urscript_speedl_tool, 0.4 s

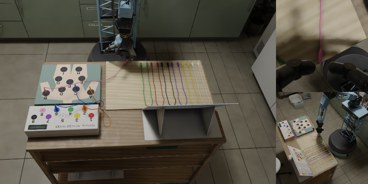R -22 1112 1109, -1 100 0, -86 -1 50, 22, tips 0 -24 158, 30 124 157, 0 21 160, -30 125 157. Base. Camera 1970, 5 80 60, 100 -6 0

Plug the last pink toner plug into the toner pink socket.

speedl(in_tool([-0.011, -0.008, 0.031, 0.00, 0.00, 0.00]), a=5)
rq_move(217)
set_thumb([0.000, 0.000, 0.000])
set_index([0.000, 0.000, 0.000])
set_middle([0.000, 0.000, 0.000])
set_ring([0.000, 0.000, 0.000])
set_base([0.000, 0.000, 0.000])
